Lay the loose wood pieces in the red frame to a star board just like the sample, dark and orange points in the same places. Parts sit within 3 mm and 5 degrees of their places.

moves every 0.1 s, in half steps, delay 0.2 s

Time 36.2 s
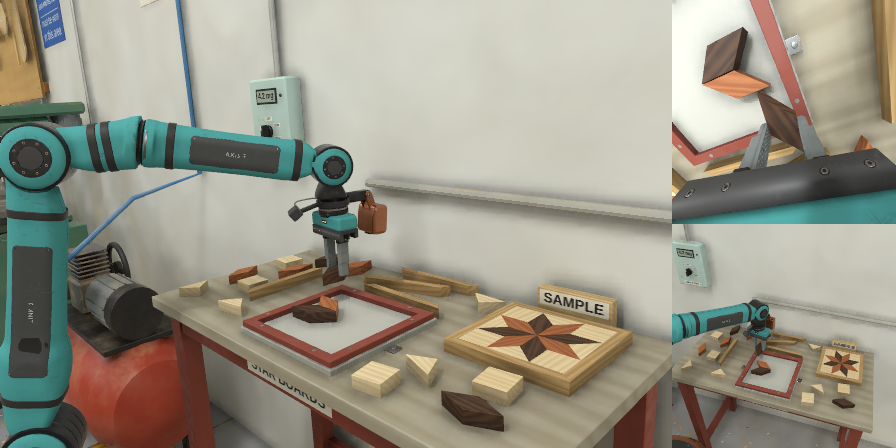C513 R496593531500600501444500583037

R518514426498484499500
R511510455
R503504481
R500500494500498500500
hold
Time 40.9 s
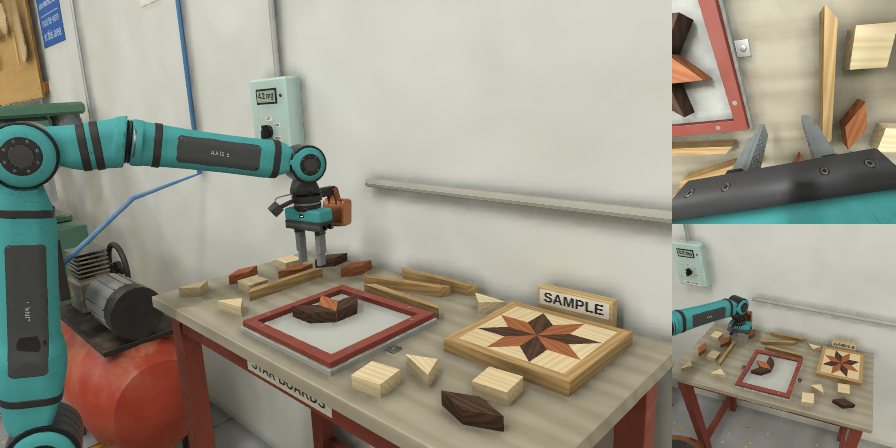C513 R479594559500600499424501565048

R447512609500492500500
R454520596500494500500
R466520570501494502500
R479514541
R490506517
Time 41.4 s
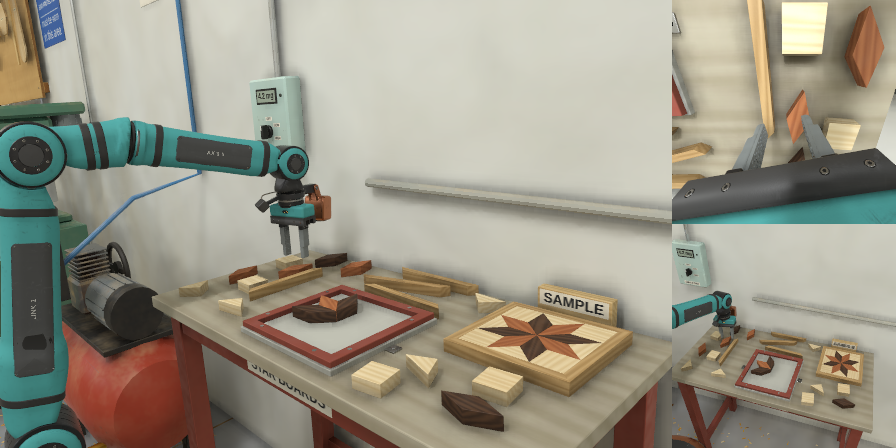C513 R468597583501600499420501560048

hold
hold
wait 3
R499498496
hold
R499498496
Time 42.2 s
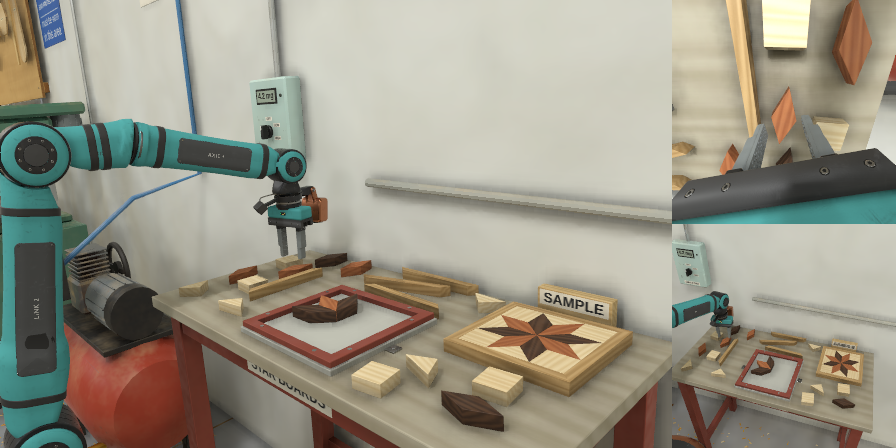C513 R466598587500600500419500559048

hold
hold
R498512497
R498526497
R498540497
R499542498
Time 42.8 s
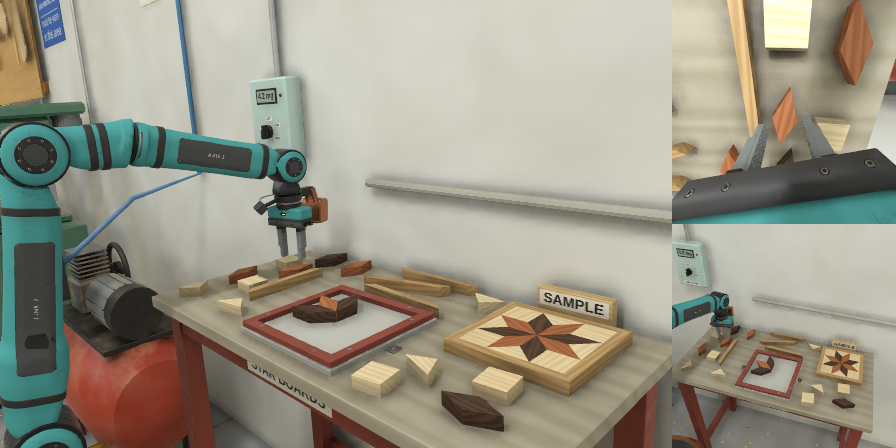C513 R466599586500600500419500559048

R499536498
R499524498
R499510498
hold
hold
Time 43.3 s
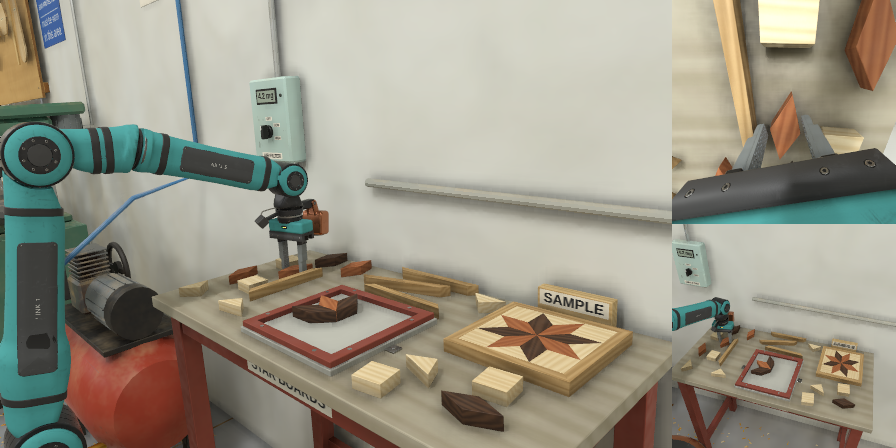C513 R466607586500600500419500559048

R499498498500500500460
R499498498500500500460
R499498498500500500462
hold
hold
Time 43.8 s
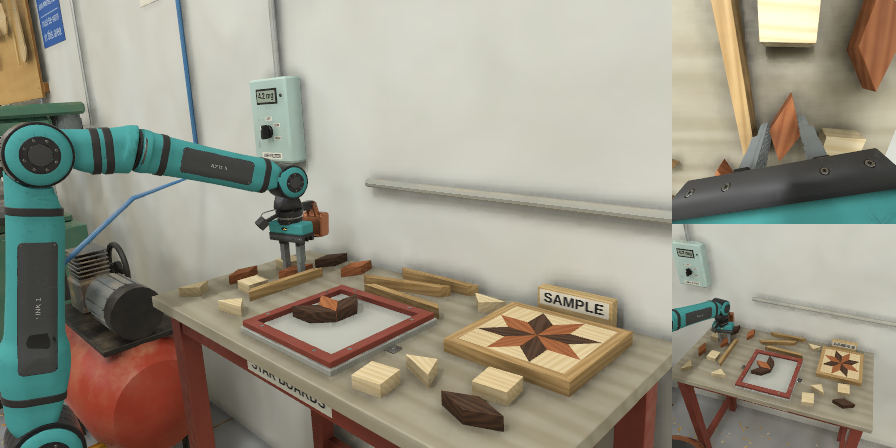C513 R466608586500600500419500559037

hold
R499490498
R499480498
R498454497
R500434490
R503422468502502499500
R508430440500504500500
R514450405500508500500
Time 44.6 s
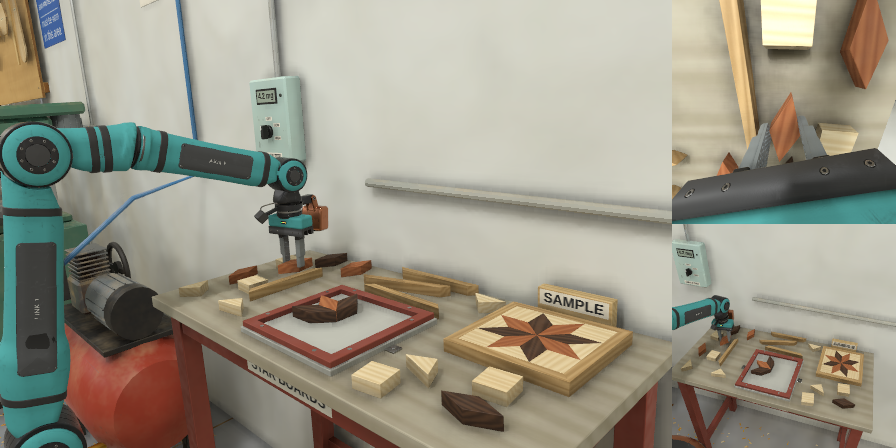C513 R466602586500600500419500559037

R518472381499508498500
R520490366499510498500
R520496361499508498500
R520498360500508500500
R521498360498508501500
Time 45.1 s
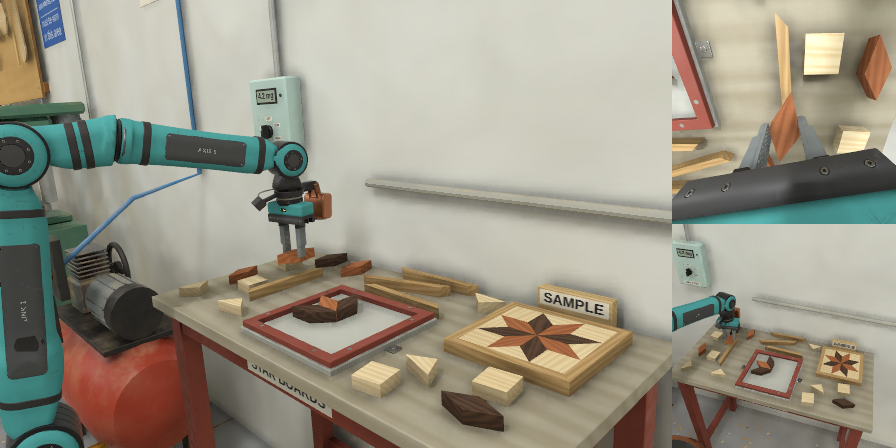C513 R469592566500600501422500563037

R522498360497510500500
R520498360497510500500
R521500359499510499500
R521500359499508499500
R522500359499508499500
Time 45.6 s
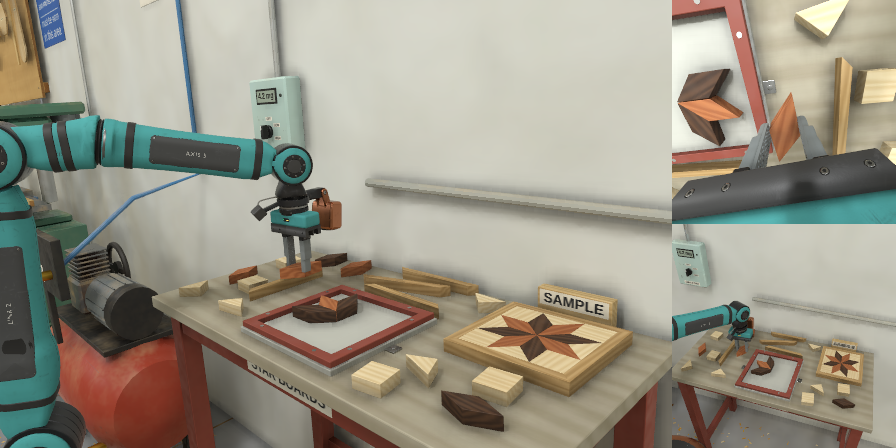C513 R474592536500600501427499568037

R520502361497508500500
R519510370497508500500
R516518382497508500500
R513520413
R507516444
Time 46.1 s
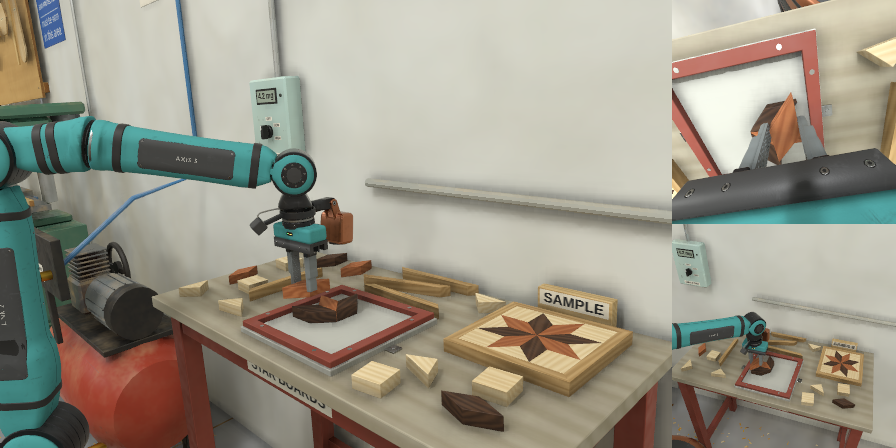C513 R479593507500600501432499573037

R503508476499502499500
hold
hold
hold
hold
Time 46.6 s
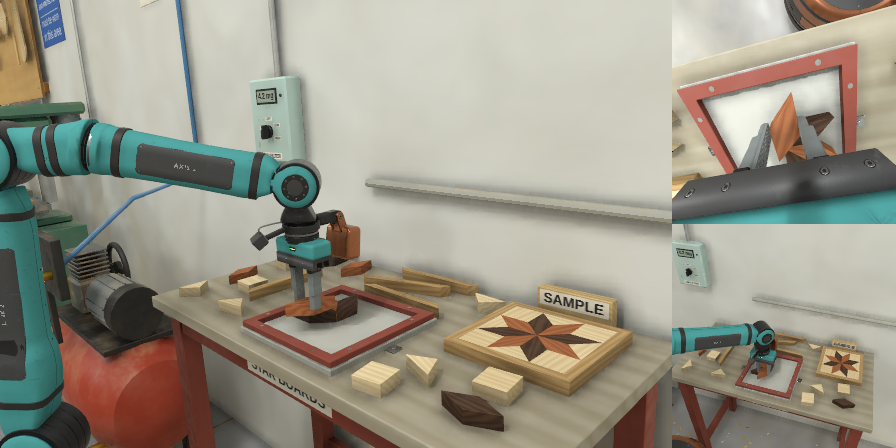C513 R481596494500600500434500575037

R499498502
R499498504
hold
R497498503
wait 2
R497510500
R497524500
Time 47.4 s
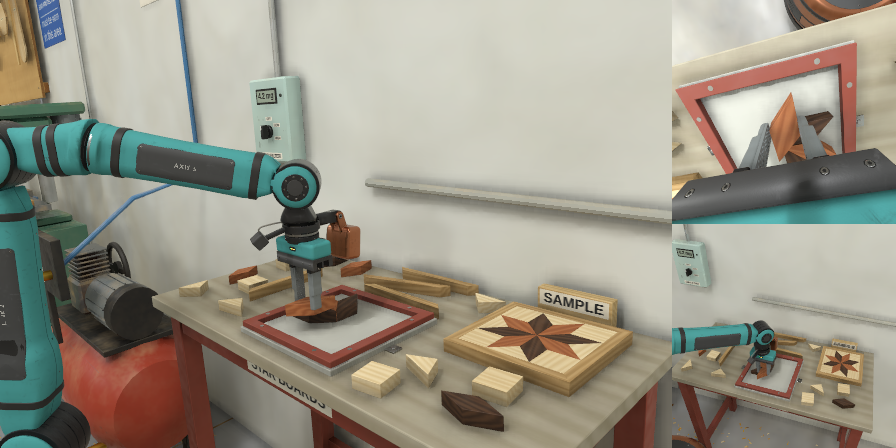C513 R481596495500600500434500575037

R497536500
R499536502
R499528502
R499518504
R499510504
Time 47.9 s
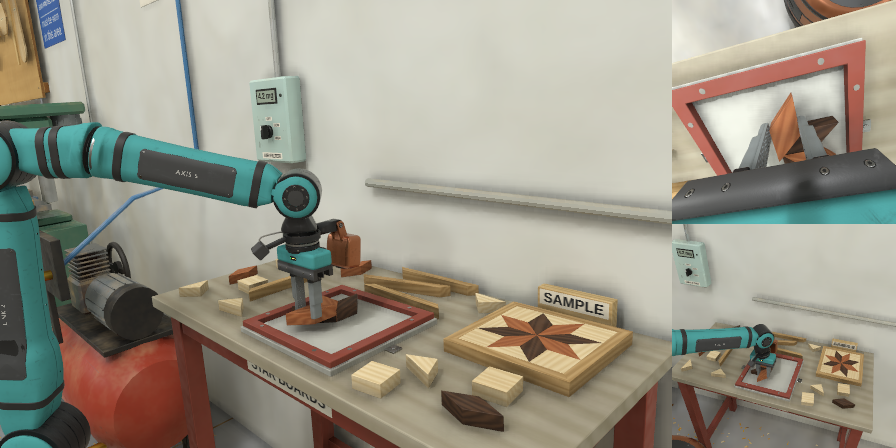C513 R481602495500600500434500575037

R499504504
R497500503
hold
hold
hold
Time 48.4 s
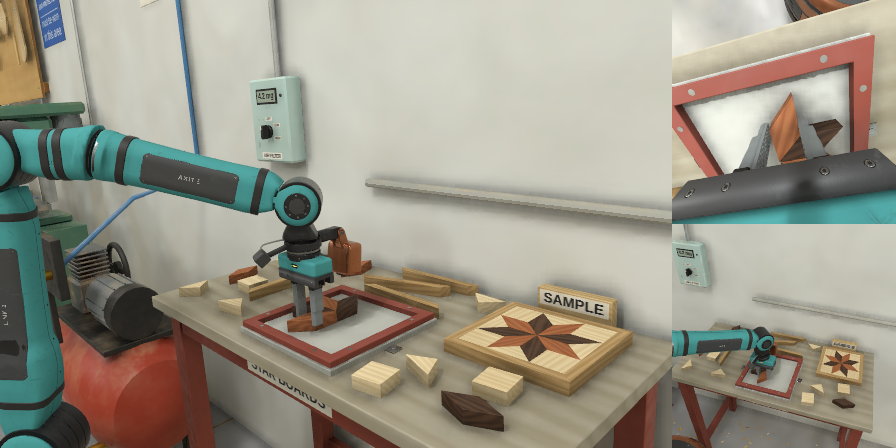C513 R481605496500600500434500575037

R499498502500500500511
hold
hold
hold
R498496499
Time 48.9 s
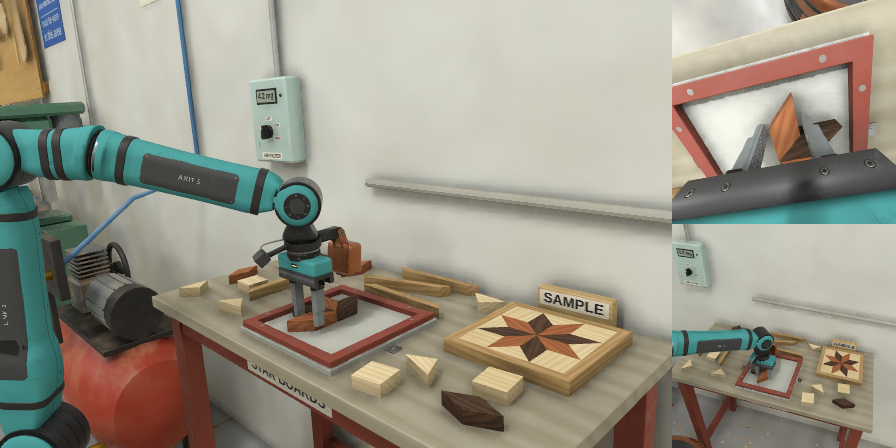C513 R481605496500600500434500575048

R498490499
R497482503
R491462513
R483448528
R470446556500504500500
R457456582500506500507
R446474604500506500500
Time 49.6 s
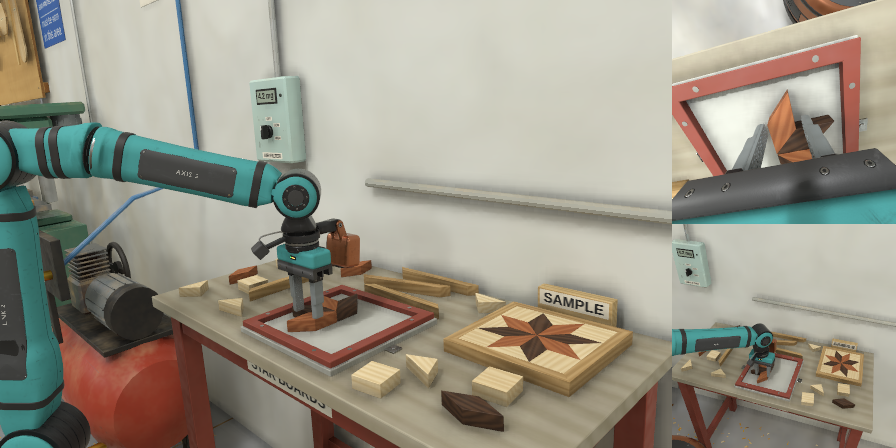C513 R480600497500600500434500575048

R441486613500506500500
R440496616500506500500
R439500618502508501500
R439498618502508501500
R439500617502508501500
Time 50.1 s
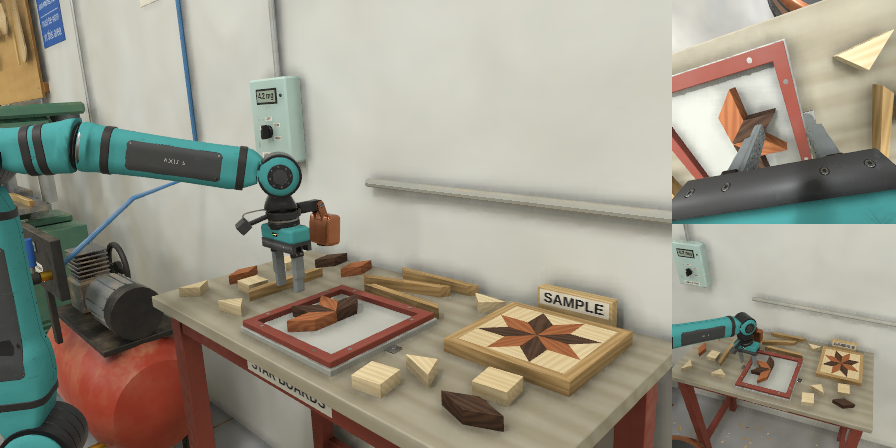C513 R469594518500600499437501578055

R438498617502508501500
R438498616503508500500
R438498618503508500500
R438500618502508501500
R440500619502508501500
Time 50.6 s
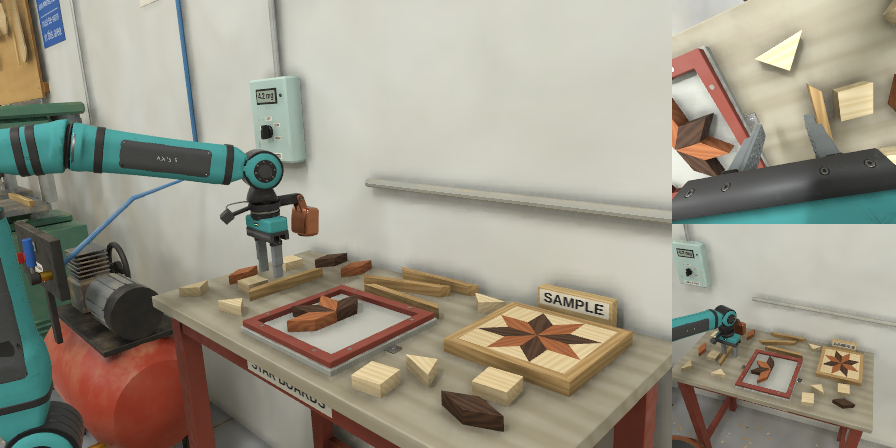C513 R456594544500600499442501581055

R441500617502508501500
R439500618
R438504615502506501500
R444512609502506501500
R451520594502508501500
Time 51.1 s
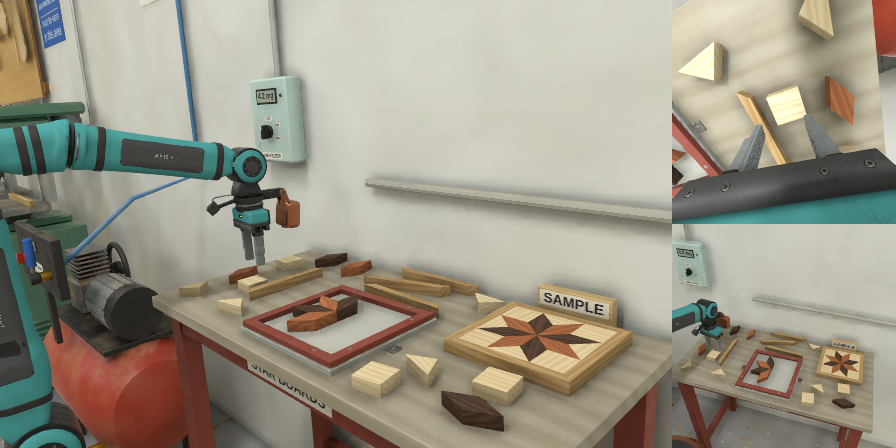C513 R444594569500600499447501585055

R466520568
R477516542
hold
R494502506
hold
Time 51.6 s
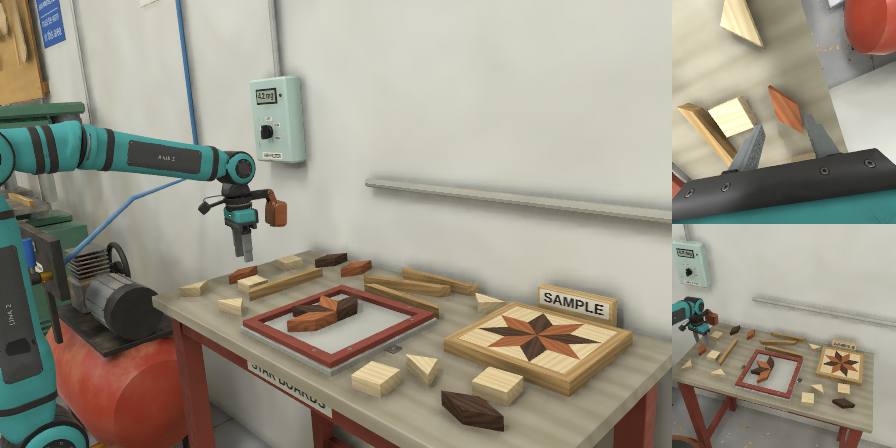C513 R434598588500600499450501587055

hold
hold
hold
R500498496
hold
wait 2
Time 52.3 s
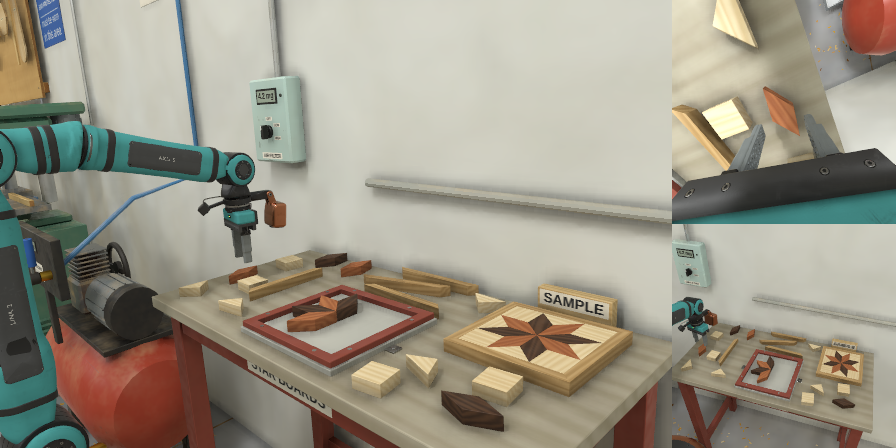C513 R434598589500600500450500587055

hold
R498510499
R497526498
R497540498
R498544499
R498536499
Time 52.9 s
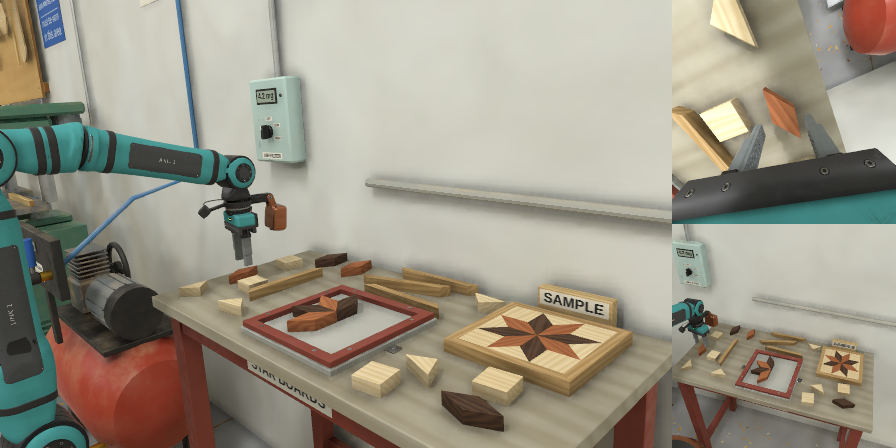C513 R434601588500600500450500587055

R498524499
hold
hold
hold
R499498497500500500460
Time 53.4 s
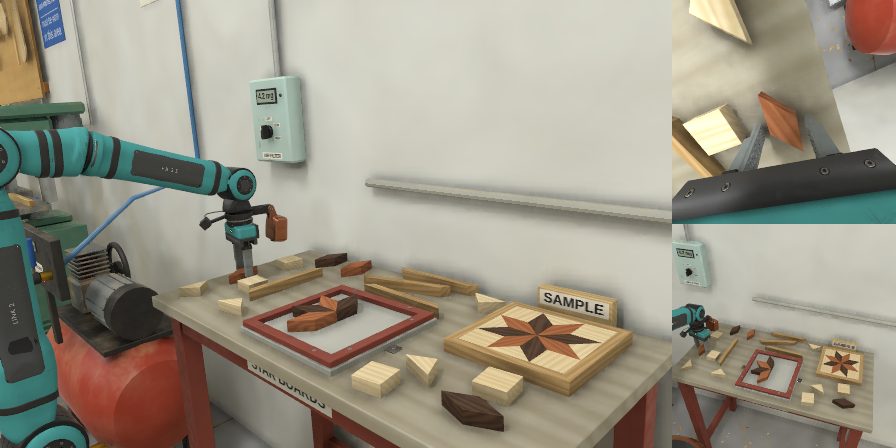C513 R434608588500600500450500587055

R499498497500500500460
R499498497500500500460
R498498499500500500490
R498498499500500500490
R498498499500500500490
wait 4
R498492499
R499482497
R501458498
